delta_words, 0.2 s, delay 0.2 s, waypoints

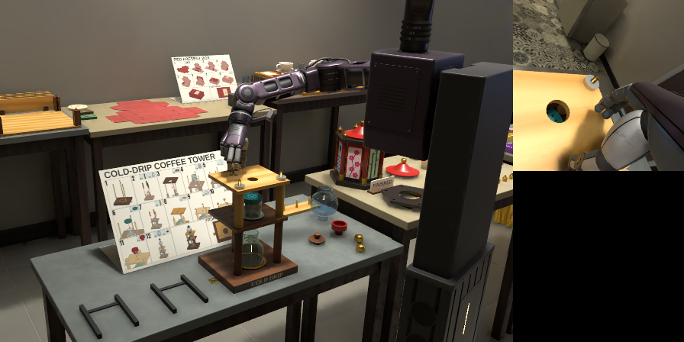R -35 471 1382, 1 100 0, -28 1 -96, 58, tips 18 9 106, 20 80 105, 5 80 105, -8 34 56, -18 33 49. Base. Camera 777, 1 33 94, 100 -3 0

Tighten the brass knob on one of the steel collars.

R right 12 up 1 away 7 tipaway 0 close 12t496507499i499491501m500492500r500500498l500500499 B500500500
